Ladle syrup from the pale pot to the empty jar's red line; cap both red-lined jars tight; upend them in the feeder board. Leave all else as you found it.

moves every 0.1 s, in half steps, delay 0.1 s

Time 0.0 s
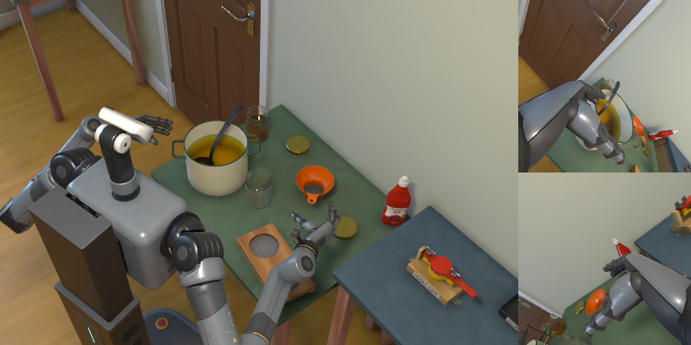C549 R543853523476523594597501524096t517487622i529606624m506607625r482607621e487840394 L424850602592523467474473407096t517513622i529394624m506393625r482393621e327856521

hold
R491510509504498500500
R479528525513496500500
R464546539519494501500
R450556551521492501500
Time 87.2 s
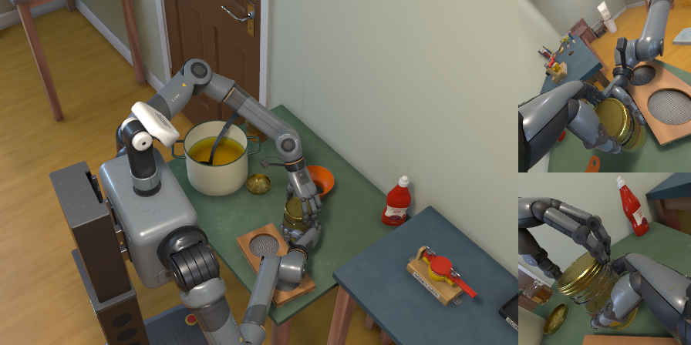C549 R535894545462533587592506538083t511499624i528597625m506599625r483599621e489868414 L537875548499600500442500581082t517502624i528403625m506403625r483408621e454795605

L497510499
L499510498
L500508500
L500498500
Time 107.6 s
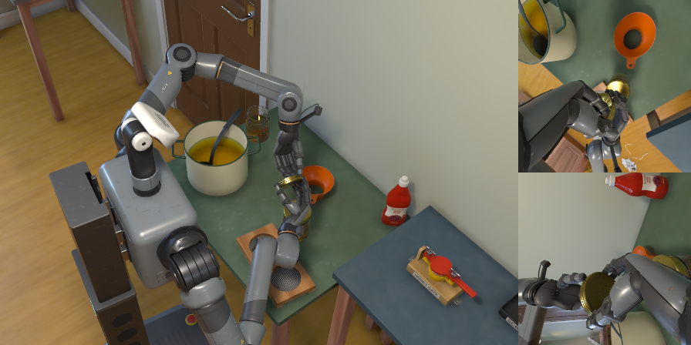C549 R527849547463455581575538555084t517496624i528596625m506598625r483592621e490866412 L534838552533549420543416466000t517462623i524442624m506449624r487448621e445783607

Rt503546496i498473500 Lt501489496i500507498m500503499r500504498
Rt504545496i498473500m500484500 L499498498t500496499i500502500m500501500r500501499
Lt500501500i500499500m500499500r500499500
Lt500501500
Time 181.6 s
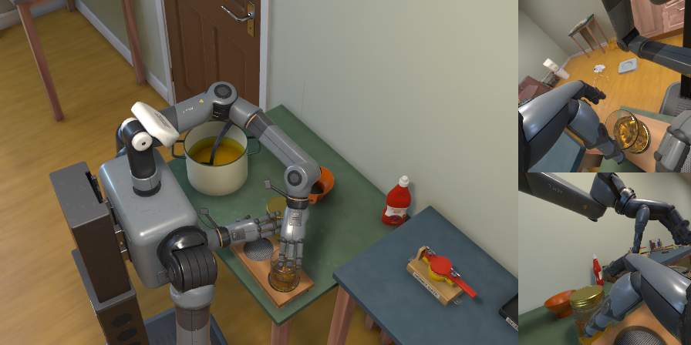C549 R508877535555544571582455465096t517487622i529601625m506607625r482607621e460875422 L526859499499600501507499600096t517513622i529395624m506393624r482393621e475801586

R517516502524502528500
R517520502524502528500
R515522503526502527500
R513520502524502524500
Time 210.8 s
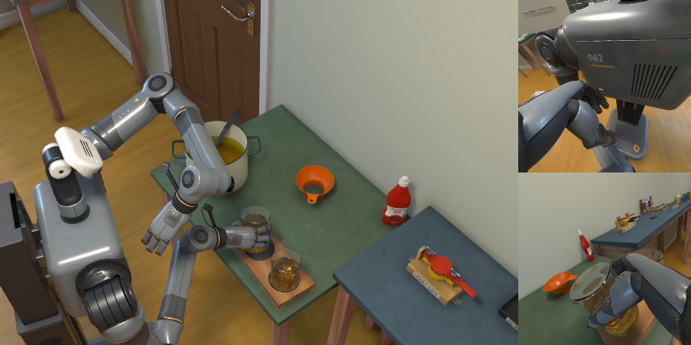C549 R500875527536556575592494461085t516496624i528598625m506598625r483595621e437876418 L438821481472591529547486587046t517485624i526422625m506422625r485421621e436778568

R499504498519532493500i499475502m499488500r499492501
R501508497519532493500i499475502m499488500r499493501
R502512495516530492500t505542500i499475502m499488500r499493500
R504514491514526493500i499475502m499488500r499493500
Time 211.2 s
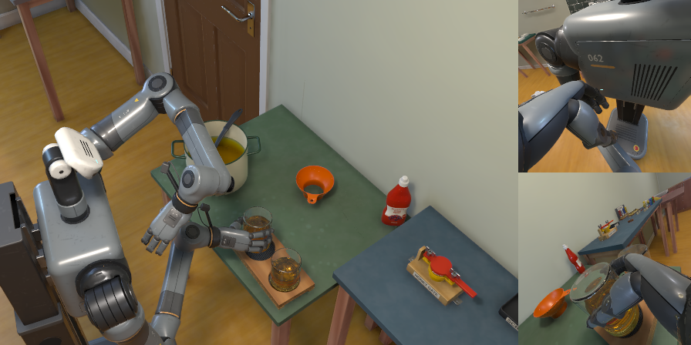C549 R501876526556543571579496439085t516496624i528598625m506598626r483595622e434877424 L438821482472591529547486587046t517485624i526422625m506422625r485421621e436778568

R506514490512522494500i499475502m499488500r498493501
R503508494i499475502m499488500r499492501e503498510
Ri499475502m499488500r499492501
R499496498500500500500i499475502m499488500r498493501
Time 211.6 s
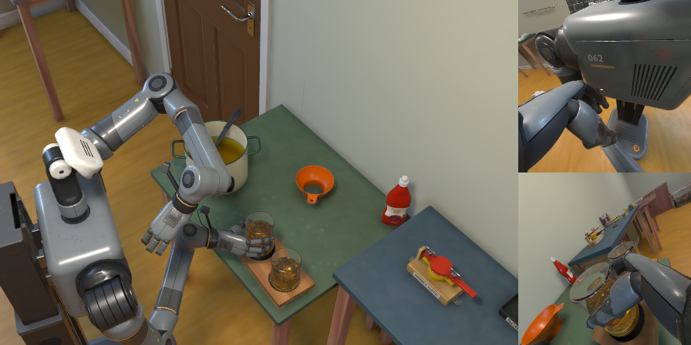C549 R503879524569534564569499427085t516496624i528598625m506598626r483595622e433877428 L438821482472591529547486587046t517485624i526422625m506422625r485421621e436778568

Ri499475502m499488500r498493501
Ri499475502m499488500r498493501
Ri499475502m499488500r498493500
R498500501i499475502m499488500r498493500
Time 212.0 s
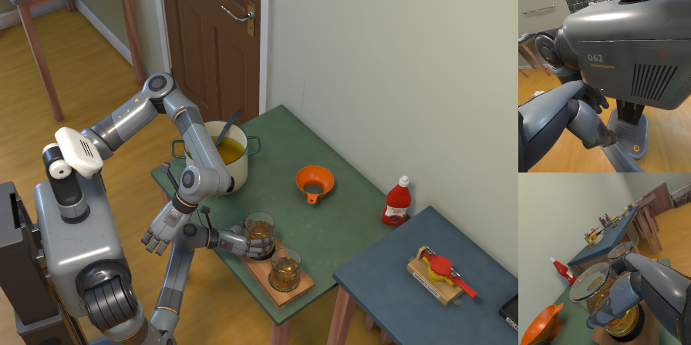C549 R503879524569534564569499427085t516496624i528598625m506598626r483595622e433877428 L438821481472591529547486587046t517485624i526422625m506422625r485421621e436778568

R500504500t506542500i499475502m499488500r498493500
R501506497501500502500i499475502m499488500r498492501
R501508497i499475502m499488500r498492501
R501508497t505541500i499475502m499488500r498492501
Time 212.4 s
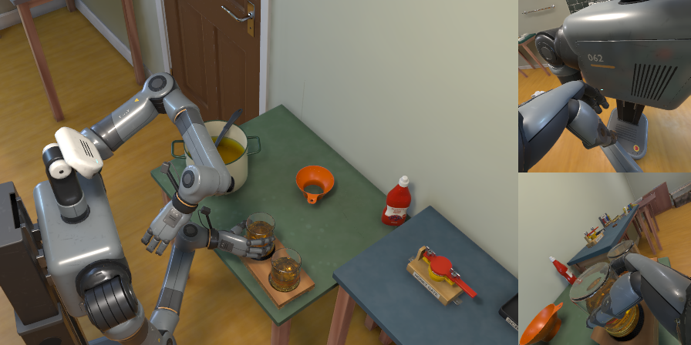C549 R503880524568535564569499427085t517496624i528598625m506598626r483595621e433877428 L438821482472591529547486587046t517485624i526422625m506422625r485421621e436778568

R501508497i499475502m499488500r498493501
R499508498501500502500i499475502m499488500r498493501
R497508499i499475502m499489500r498493500
R497508499i500475502m499488500r498494500
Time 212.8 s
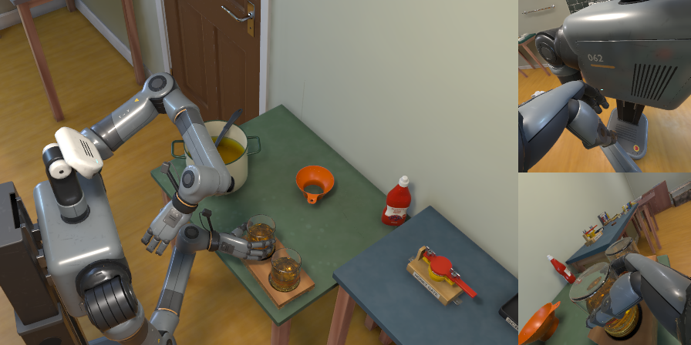C549 R504883524568535564569500427085t517496624i528598625m506598626r483595622e433877427 L438821481472591529547486587046t517485624i526422625m506422625r485421621e436778568

R497508499i500475502m499488500r498494500
R499508498t504541500i500475502m499488500r498493501
R499508498i500475502m499488500r498492501
R499508498i500475502m499488500r498492501
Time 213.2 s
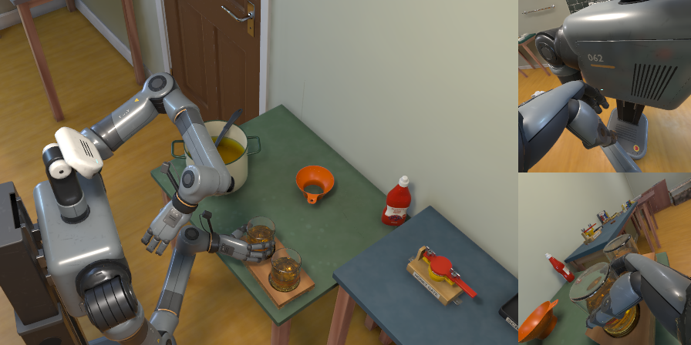C549 R504885524568535564568500427085t517496624i528598625m506598626r483595622e432877427 L438821481472591529547486587046t517485624i526422625m506422625r485421621e436778568

R497508499i500475502m499488500r498493501
R497510499i500475502m499488500r498493501
R499496498500500500500i500475502m499488500r498493501
Ri500475502m499488500r498493501
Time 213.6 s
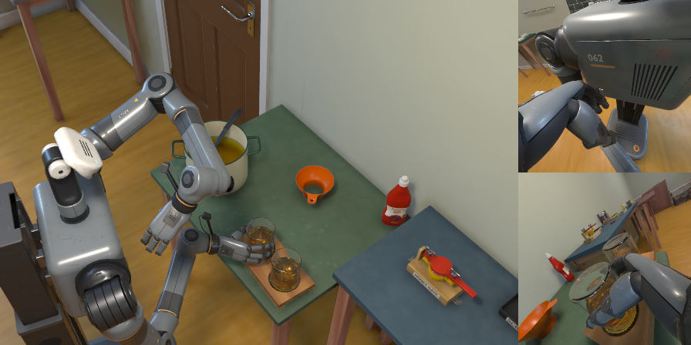C549 R504886524568535564569499427085t517496624i528598625m506598626r483595622e432877427 L438821481472591529547486587046t517485624i526422625m506422625r485421621e436778568

Ri500475502m499488500r498493500
Ri500475502m499488500r498494500
Ri500475502m499488500r498493501
Ri500475502m499488500r498492501
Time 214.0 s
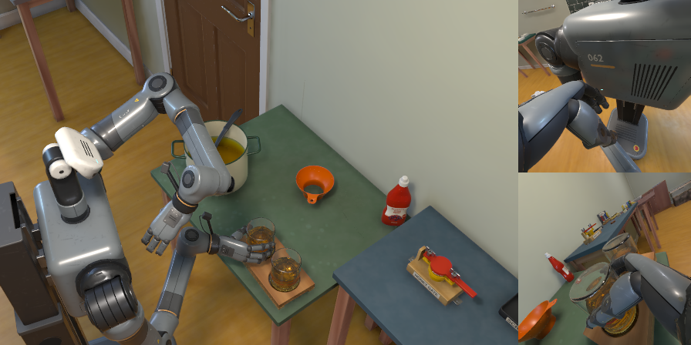C549 R504886524568535564568500427085t517496624i528598625m506598626r483595622e432877427 L438821481472591529547486587046t517485624i526422625m506422625r485421621e436778568

R500500500t503530502i500481502m499491500r499494501 Lt500503500i500497500m500497500r500498500
Rt501510502i500494501m500497500r499498500 Lt500508500i501492500m500492500r499492500
R498500501t500499500i500501500m500501500r500501500 Lt500513500i501487500m500487500r499487500
Ri500501500m500501500r500501500 Lt500516500i502484500m500484500r499484500
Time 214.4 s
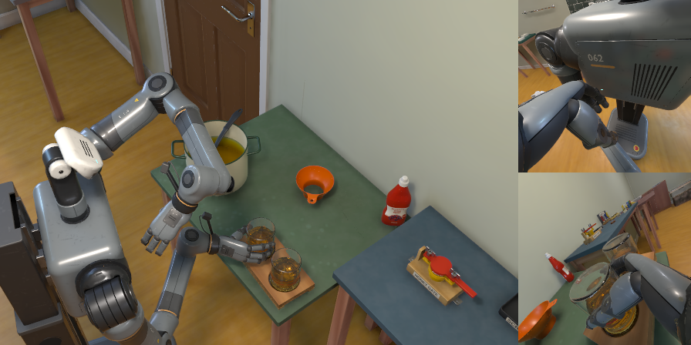C549 R504886524568535564568499427086t517495624i528598625m506598625r483595622e432877427 L438821481472591529547486587053t517488624i527419625m506418625r484418621e436778568

Rt501500500i500501500m500502500r500502500 Lt500518499i502483500m500483500r499484500
Rt501500500i500501500m500502500r500502500 Lt500516498i501486499m500485500r499488500
Rt501497499i500503499m500506500r500505500 Li501492498r499492500
Rt501495499i500504499r499508500 Lr499495500
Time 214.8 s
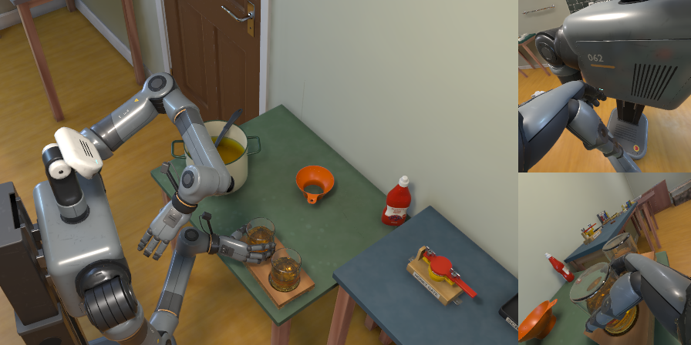C549 R504886524568535564568500427092t517492623i529602625m506601625r483598622e432877427 L438821481472591529547486587095t517509623i529397624m506398625r483398621e436778568

R500502500t500495499i500504499r499507499
Rm500502499r500505499
Ri500499500
Ri500499500
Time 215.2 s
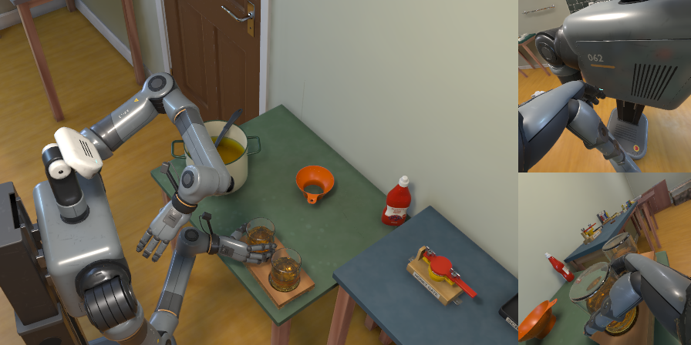C549 R504887524568535564568500427096t517488622i529607623m506606625r482606621e432877427 L438821481472591529547486587096t517513622i529394623m506394625r482393621e436778568

hold
hold
R499498498
R487492489
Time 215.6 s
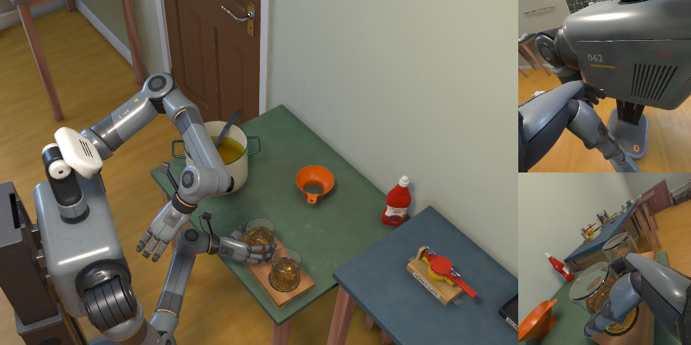C549 R504887524568535564569500427096t517487622i529606623m506607625r482607621e432877427 L438821481472591529547486587096t517513622i529394623m506394625r482393621e436778568

R476486476
R465480468
R460476462
R457468461
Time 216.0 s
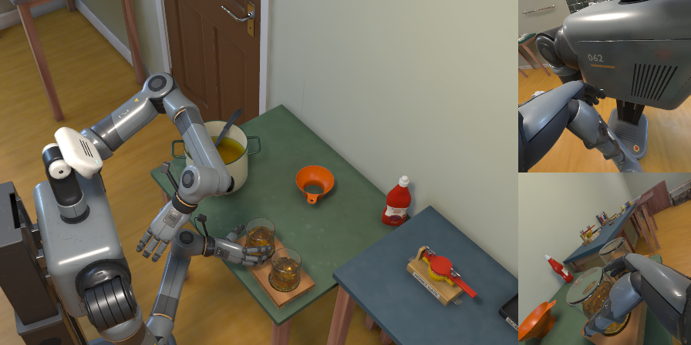C549 R499884520568535564569500427096t517487622i529606623m506607625r482607621e429878423 L438821481472591529547486587096t517513622i529394623m506394625r482393621e436778568

R457460466
R459448469e481500476
R462438475e485500485
R467440481e487500493
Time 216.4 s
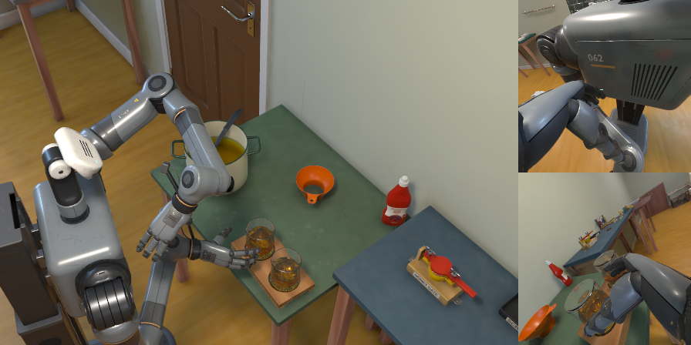C549 R490875512568535564569500427096t517487622i529606623m506607625r482607621e424879416 L438821481472591529547486587096t517513622i529394623m506394625r482393621e436778568

R475448486e488500499
R485470492e494500501
hold
hold
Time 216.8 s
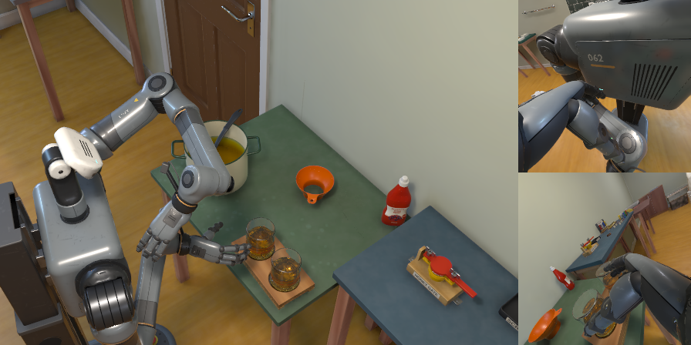C549 R484865509568535564569500427096t517487622i529606623m506607625r482607621e421879414 L438821481472591529547486587096t517513622i529394623m506394625r482393621e436778568

hold
hold
hold
hold
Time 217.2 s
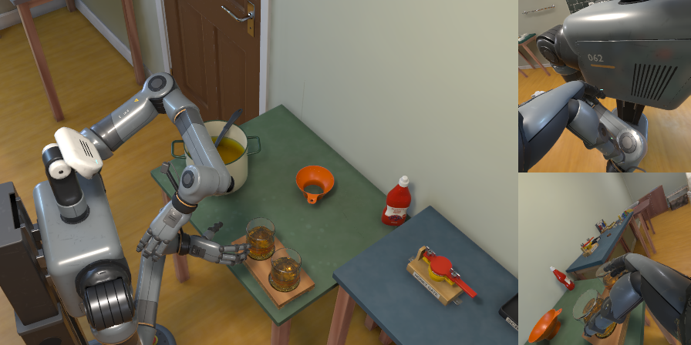C549 R484865509568535564569500427096t517487622i529606623m506607625r482607621e421879414 L438821481472591529547486587096t517513622i529394623m506394625r482393621e436778568

hold
hold
hold
hold
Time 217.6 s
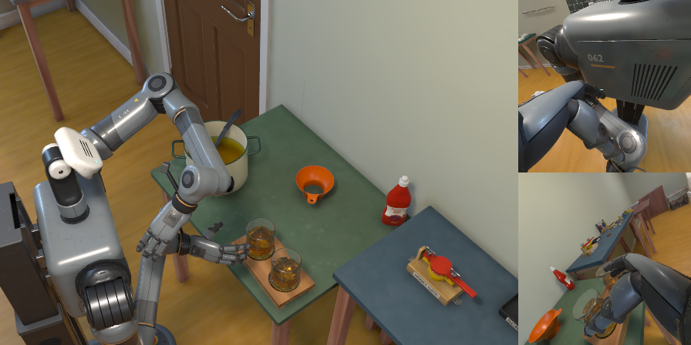C549 R484865509568535564569500427096t517487622i529606623m506607625r482607621e421879414 L438821481472591529547486587096t517513622i529394623m506394625r482393621e436778568

hold
hold
hold
hold
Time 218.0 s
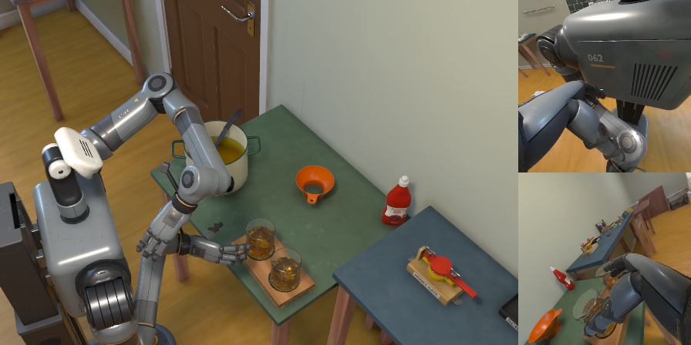C549 R484865509568535564569500427096t517487622i529606623m506607625r482607621e421879414 L438821481472591529547486587096t517513622i529394623m506394625r482393621e436778568

hold
hold
hold
hold
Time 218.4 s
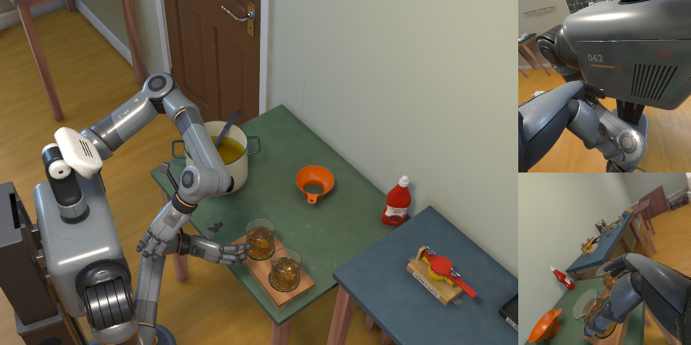C549 R484865509568535564569500427096t517487622i529606623m506607625r482607621e421879414 L438821481472591529547486587096t517513622i529394623m506394625r482393621e436778568

hold
hold
hold
hold
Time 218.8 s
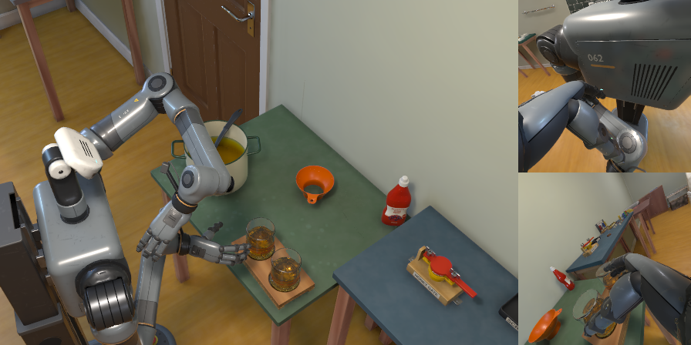C549 R484865509568535564569500427096t517487622i529606623m506607625r482607621e421879414 L438821481472591529547486587096t517513622i529394623m506394625r482393621e436778568

done
